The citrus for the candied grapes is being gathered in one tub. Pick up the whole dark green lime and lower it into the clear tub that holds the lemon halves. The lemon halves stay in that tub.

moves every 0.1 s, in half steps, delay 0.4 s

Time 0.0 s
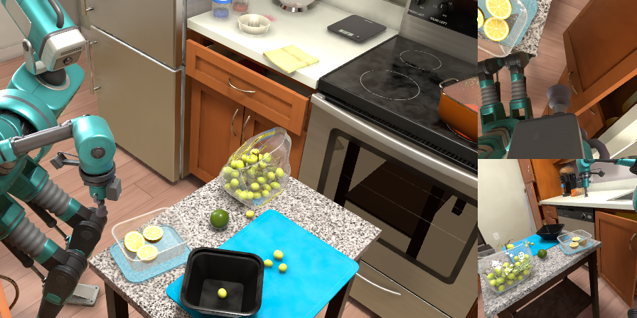C538 R446703452500600500486500401040e375674446

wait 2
R504500499499496496500
R510500499496492493500e496496501
R514500497492486490500e495490504
R518500496491480484500e491490505
R523500494487474481500e489490506
R530498494482468477500e487490506
R534496495477460474500e484488508
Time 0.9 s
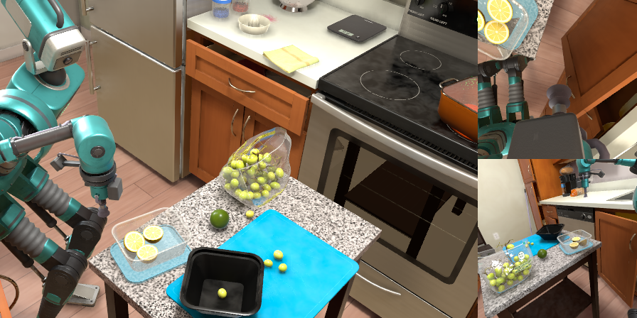C538 R448703452505600497492497400040e375673447

R534490495474452473500e480486509
R535486497469446470500e475486508
R537484503462440468500e472486509
R535480510456432470500e468488511
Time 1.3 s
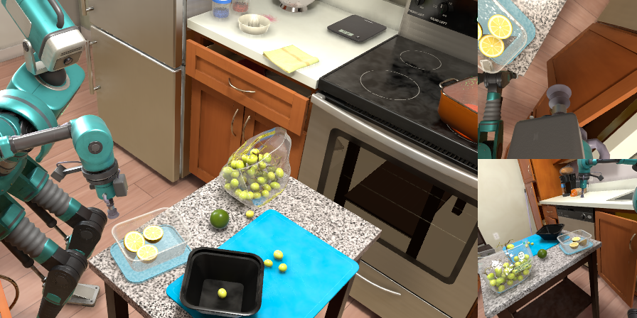C538 R455702450526595486519480404040e372670448

R530474515451428468500e465490514
R528464522446428463500e458494514
R526444527443430456500e457504510
R525422532448436446500e459516503
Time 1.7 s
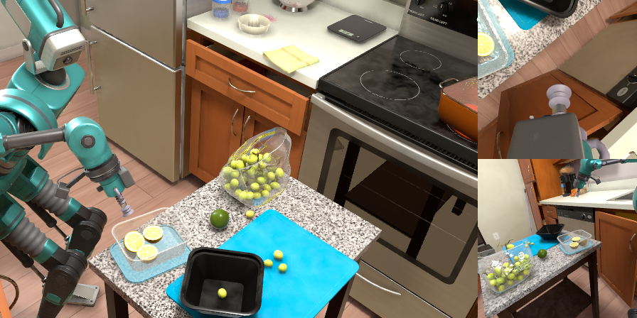C538 R462699451551583479549452427040e366667451

R521402533456446439500e465528497
R512398536462454437500e473540490
R504404537467454437500e485552482
R499422536468452443500e500564475
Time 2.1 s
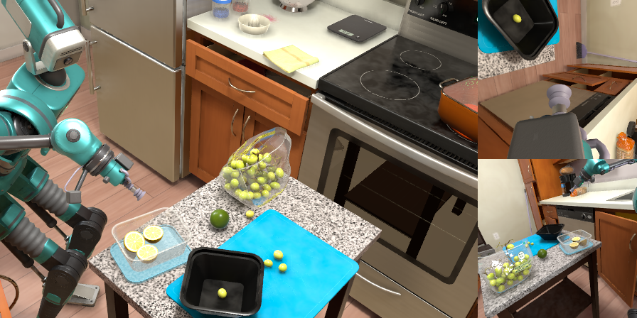C538 R468687456584552486550415484040e357668453

R501452535467452450500e519576468
R505482540464450455500e537578467
R510514549460446463500e553572470
R516550560456446475500e565568474
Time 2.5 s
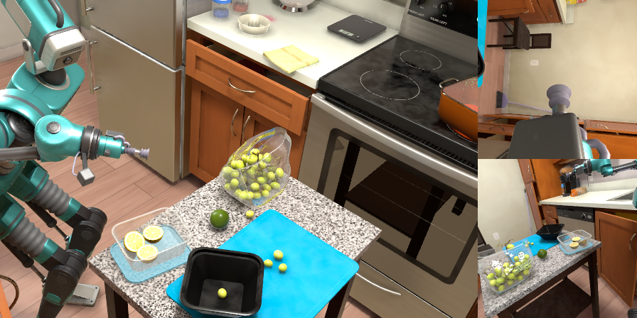C538 R469667465599509511507402521040e353678450

R518570572450446483500e573560478
R516594579444444489500e575548484
R511614578440444497500e578540493
R508626573436446504500
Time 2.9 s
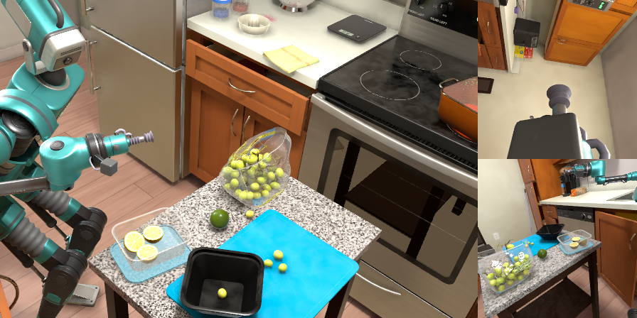C538 R471669475587492549468416544040e363694443

R502630565434448509500
R498628551430452513500e576516506
R494618534429456515500e566482508
R494604513430462517500e563472511
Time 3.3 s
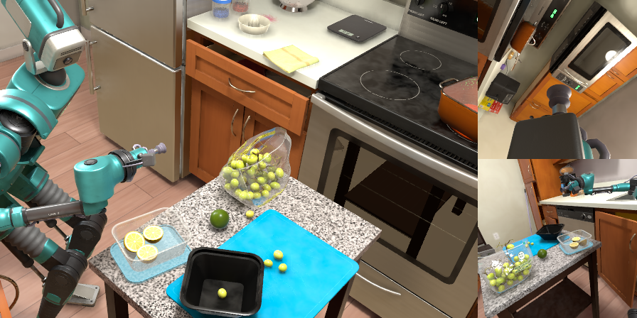C538 R474692492560520578444441558040e381703441

R496592495432468516500e559478514
R497580480434474516500e558478516
R500564468438480516500e550480517
R504548461442486515500e541478516
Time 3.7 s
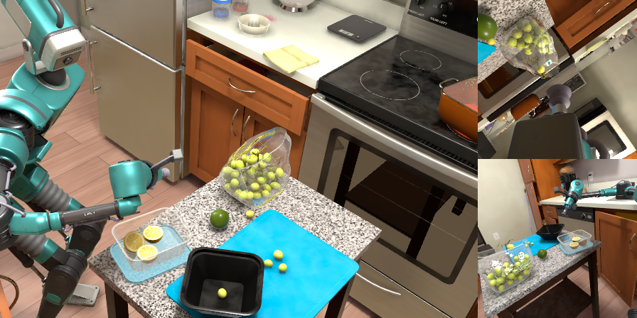C538 R473718500529565571429465561040e396703443

R505534458447490511500e537476515
R506520460453492509500
R505512465461496509500
R504508469468498506500
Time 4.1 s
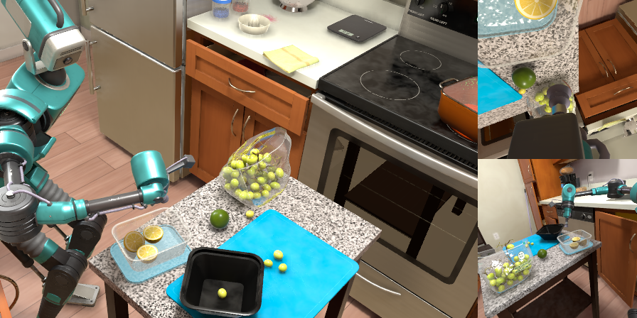C538 R473733494509593536422484560040e407698446

R503502476476498504500
R502500487486498503500
R503500495494500502500
hold
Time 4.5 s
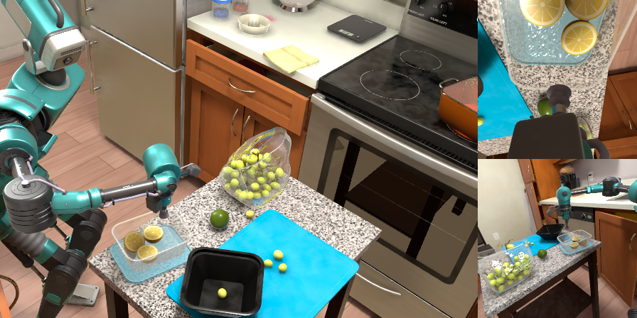C538 R474737485501600504420498560040e412695449

hold
R500502500
R498516501
R496536499
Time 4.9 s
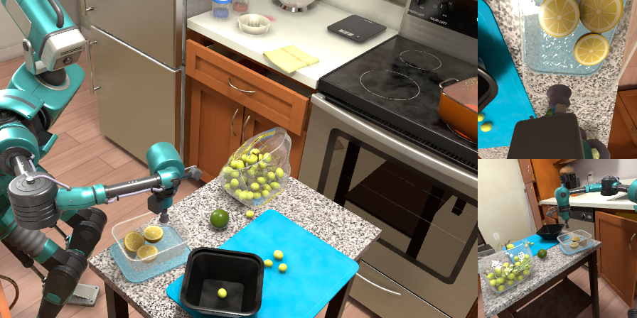C538 R475736484500600500420500560040e414694449

R495564497e497518497
R495584497e499522498
R496588499e502524499
R497578499
R492556494
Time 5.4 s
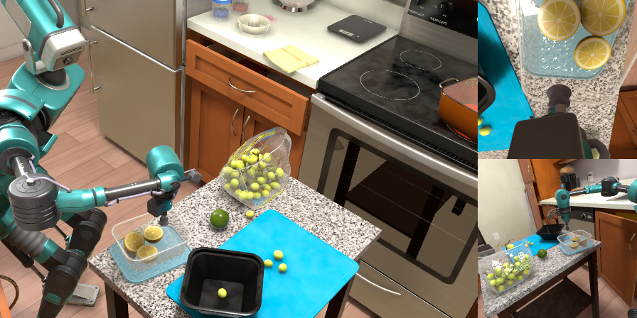C538 R474742484500600500420500560040e413696449

R485536488
R480520484
R480508485500500500460
R487506494
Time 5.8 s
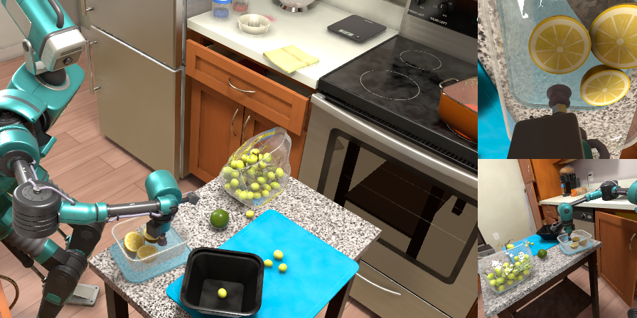C538 R473760483500600500420500560040e413701449

R496510501
R501512504
R503510503
hold
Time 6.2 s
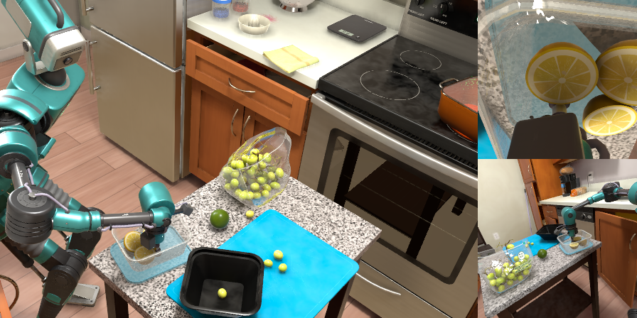C538 R469764481500600500420500560040e410703447

hold
R507496502500496500500
R514492504500492500500
R527492510500488500500
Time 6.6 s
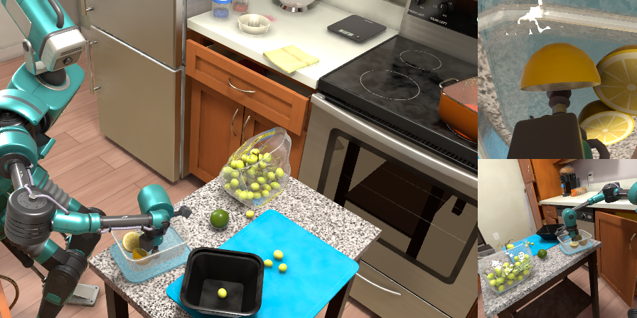C538 R469766481500600500420500560000e411703447

R537496517500480500500
R542498526500474500500
R540498533500474500500
R540498537500480500500
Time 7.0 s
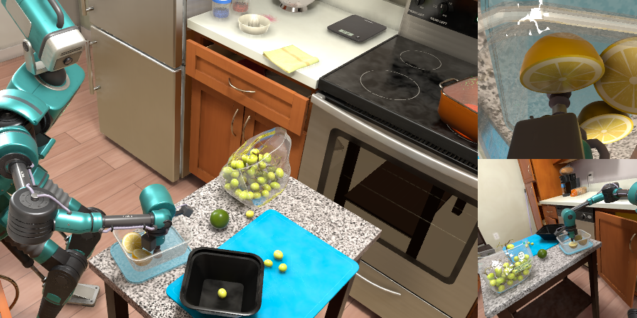C538 R472765482500600500417500556000e413703449

R536500539500488500500
R530500534
R524498528
R517498520
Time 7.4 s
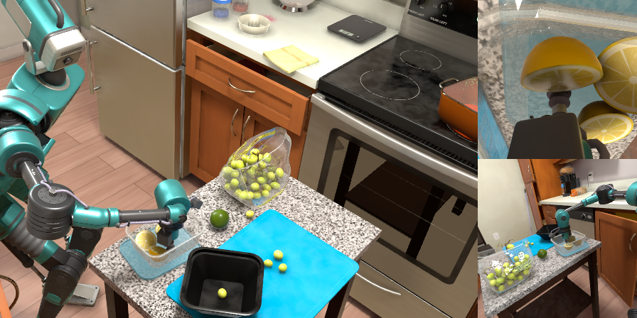C538 R481765488500600500409500541000e423704454

R510498511
R504496505
R500492500500498500500
R494484494500496500500
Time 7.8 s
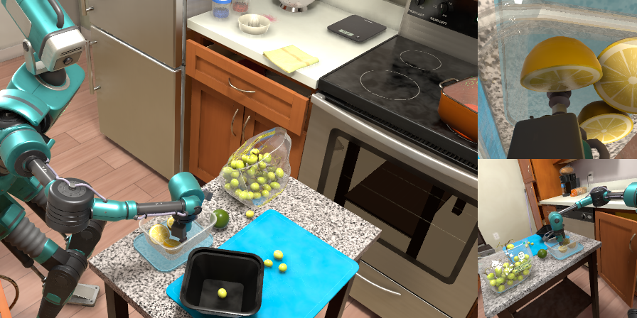C538 R487765494500600500407500538000e429704459

R488476489500490500500
R480476485500478500500e482482485
R473482484501466502500
R466490482501454502500
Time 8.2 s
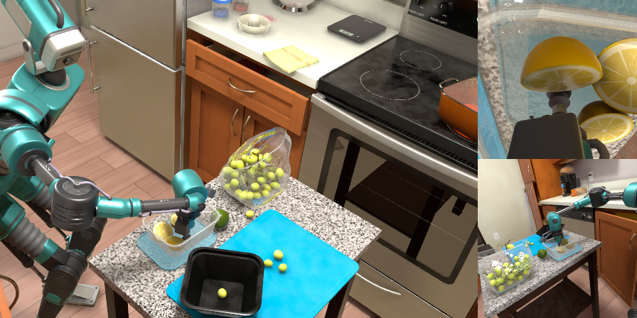C538 R488764495500600500407500537000e429704459

R462496481500448500500
R461498479500444500500
R461498479501444502500
R463500477499444503500
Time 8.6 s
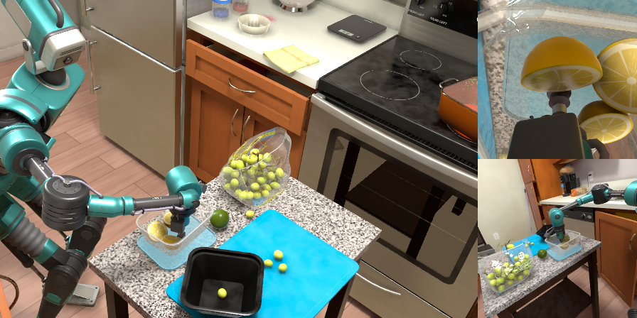C538 R483760492500600500402500517000e424701455

R464500474498444501500
R465500470500444500500
R466500467501444502500
R468500466501444502500
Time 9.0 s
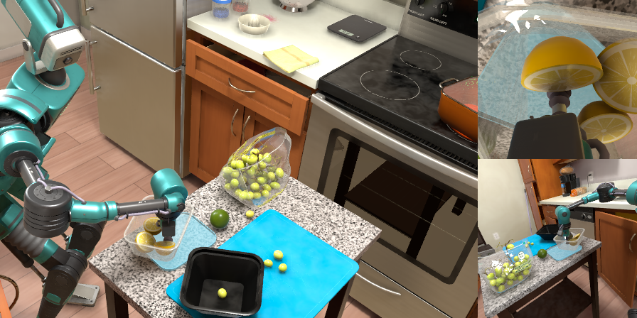C538 R474759488500600500403500475000e415701450

R469502464500444500500e459494484
R468502462498444501500
R469502464498446501500
R476510472498458501500
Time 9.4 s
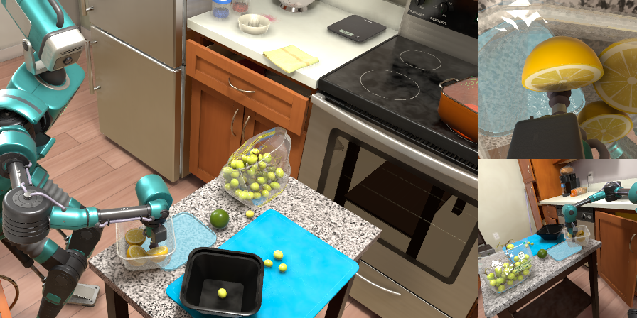C538 R467760481500600500423500437000e406702445

R485520482500472500500
R496524493500486500500
R503522501
R508514510
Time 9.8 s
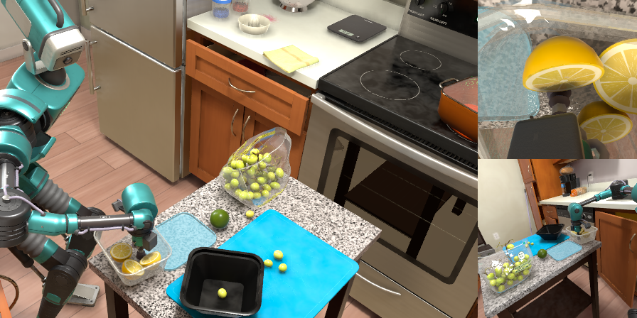C538 R460760473500600500454500411000e397702443

R511504515
R513500515
R510500511
R506500506500498500500
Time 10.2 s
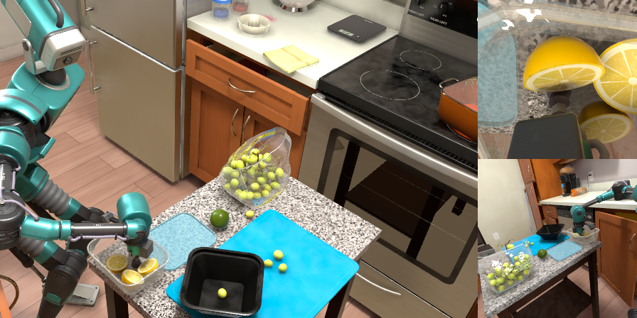C538 R459765472500600500462500407000e398703443

R503502503
hold
hold
hold
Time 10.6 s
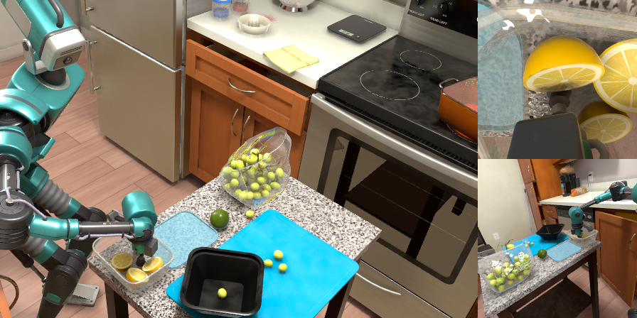C538 R462766475500600500463500407000e401703444

R500500500500500500530
hold
hold
hold
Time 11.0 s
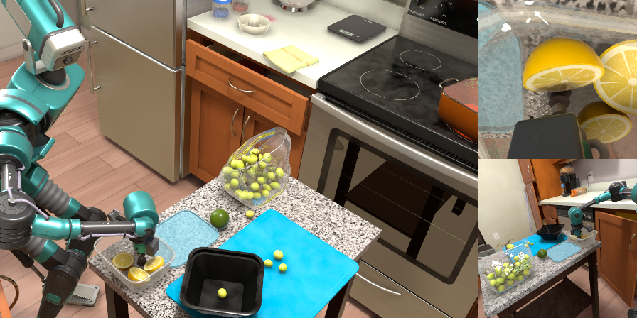C538 R462766475500600500463500407000e401703444

hold
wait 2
R500490500
R500476500500502500500
R500450500500504500500
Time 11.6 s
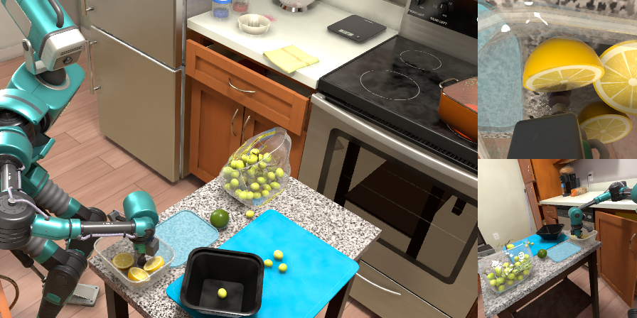C538 R462766475500600500463500407040e401703444

R500420500500508500500
R511410509500512500500
R532416525500516500500e535470511
R554442543501516502500e564470523
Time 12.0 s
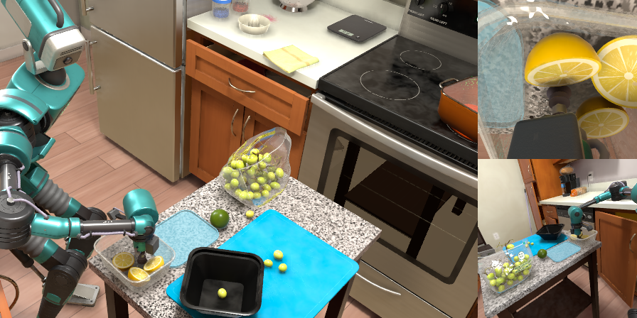C538 R462762475500600500462500407040e400702444

R571474556501516502500
R582494563500514500500
R585500565499514498500
R583504565499514498500
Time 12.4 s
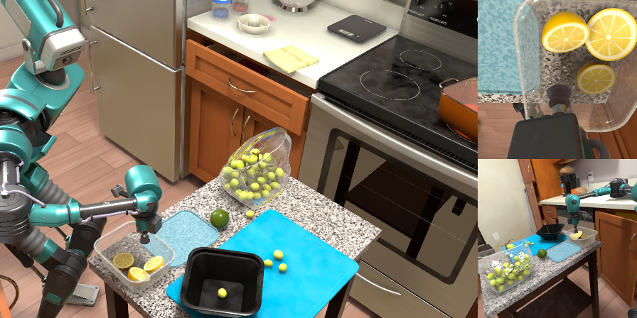C538 R467744479501600500453500412040e407696446

R583504565500514500500
R583504565500514500500
R580504562499512498500
R565502550499510498500
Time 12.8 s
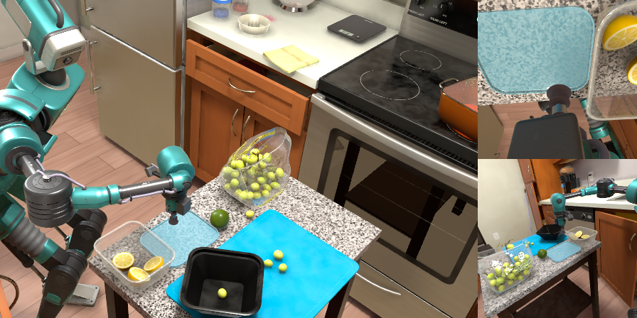C538 R484742492500600500444500417040e427695458

R545502534499508498500
R525502519
hold
hold
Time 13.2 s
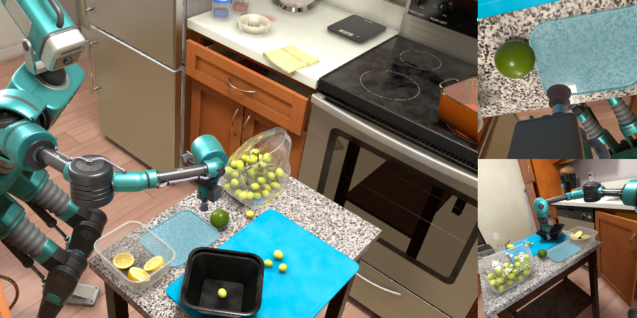C538 R502743506499600500436499423040e442696474

hold
R502504499
R507514508
R512526517
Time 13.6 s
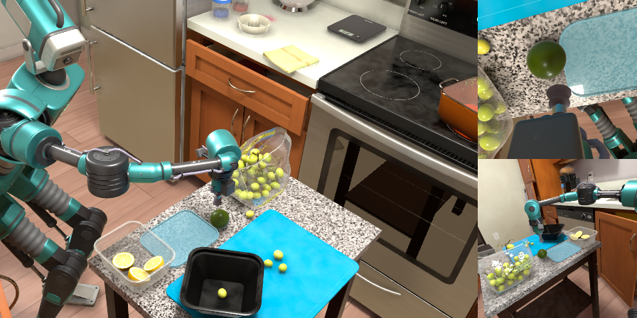C538 R507743509500600500434500425040e444696478

R518540523
R521550525
R514542516
R504528505
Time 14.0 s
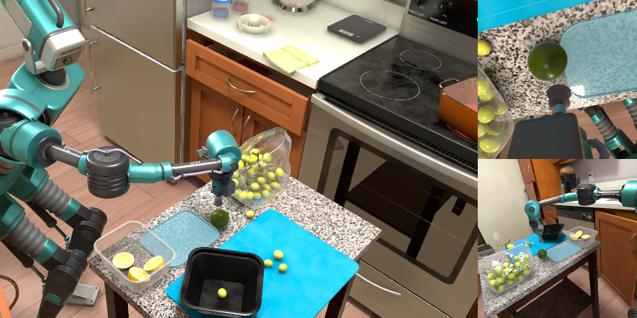C538 R508745510500600500434500425040e446698480

R496516495
R491508491
R489502487
R487498485
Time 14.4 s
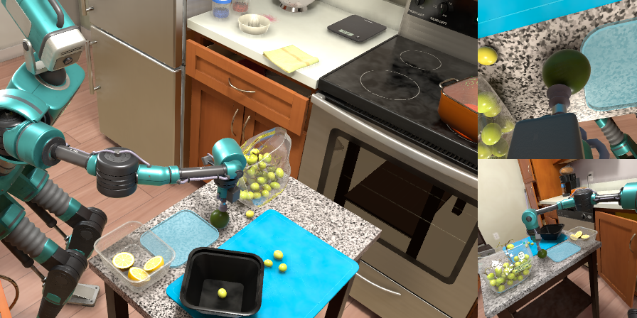C538 R511755514500600500434500425040e448702485

R487496485
R487496485
R486498484e489490480
R486498484
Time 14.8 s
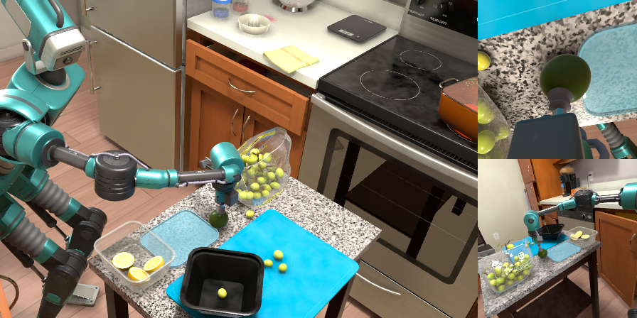C538 R509755512500600500434500425040e447702481

R487498485
R487500485
R486500484
R486500484
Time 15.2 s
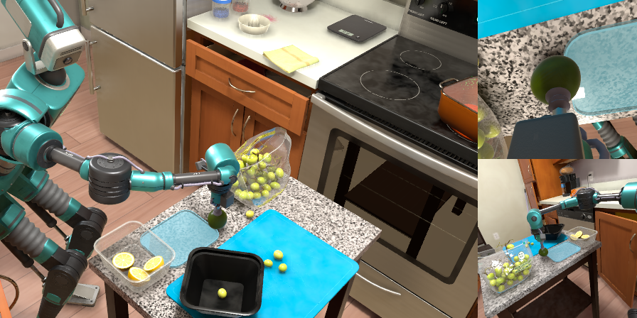C538 R506754509500600500434500425040e444700477

R487500485
R487500485
R487500485
R487502485
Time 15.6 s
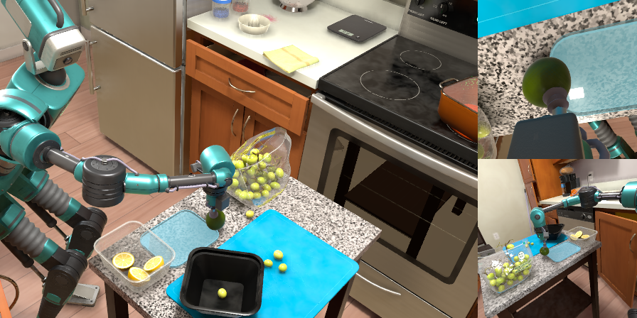C538 R503754506500600500434500425040e442700473

R487504485
R487506485
R487508485
R487510485
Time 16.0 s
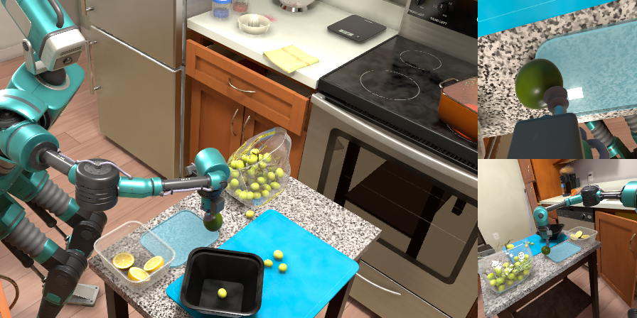C538 R500753503500600500434500425040e439700469

R486508484
R487504485
R491502492
hold
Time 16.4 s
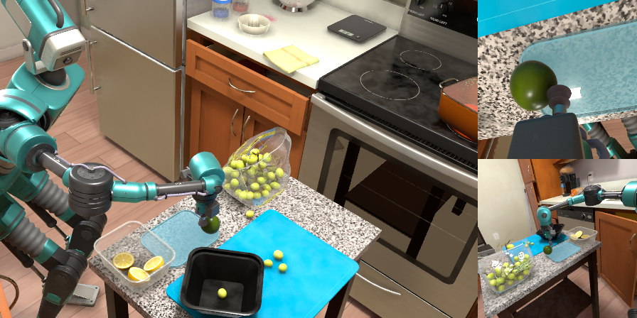C538 R497755499500600500434500425040e436700466

hold
hold
hold
hold
